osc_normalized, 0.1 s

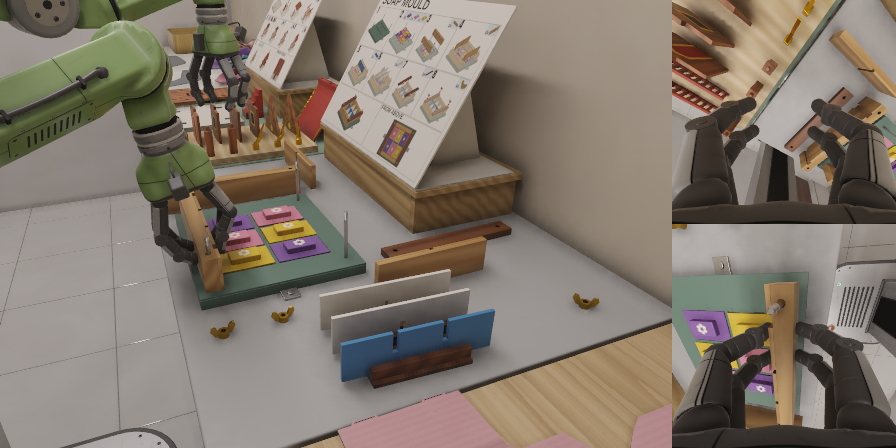R 321 -95 56, 20 0 -98, -98 0 -20, 20, tips 19 -17 146, 18 19 146, -18 19 146, -18 -17 145. L 440 339 149, 0 0 -100, 58 -82 0, 61, tips 18 38 147, 18 -39 147, -18 -38 147, -18 38 147. Base. Camera 256 -749 407, 33 83 -45, 93 -38 -1

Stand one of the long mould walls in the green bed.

[0.000, 0.000, 0.000, 0.000, 0.000, 0.000, 0.67, 0.000, -0.010, 0.001, 0.000, 0.008, 0.001, 0.000, 0.008, 0.001, 0.000, -0.010, 0.001, 0.021, -0.105, -0.027, 0.000, 0.001, -0.092, 0.35, 0.000, 0.000, 0.000, 0.000, 0.000, 0.000, 0.000, 0.000, 0.000, 0.000, 0.000, 0.000, 0.000, 0.000, 0.000]
